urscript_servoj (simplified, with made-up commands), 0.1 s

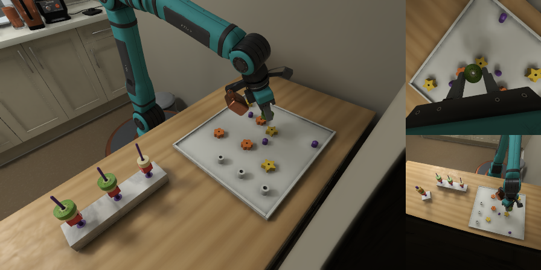R joints -13 -1 109 17 59 127, 656 193 84, 18 30 -94, 85 -52 0, 39. Camera 975 -306 540, -58 42 -70, 63 77 -6
servoj([-0.2253, -0.0252, 1.8968, 0.2934, 1.0373, 2.2219])
rq_move(165)

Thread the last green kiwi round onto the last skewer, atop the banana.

servoj([-0.1257, -0.0986, 1.9293, 0.2677, 1.0576, 2.3151])
rq_move(170)
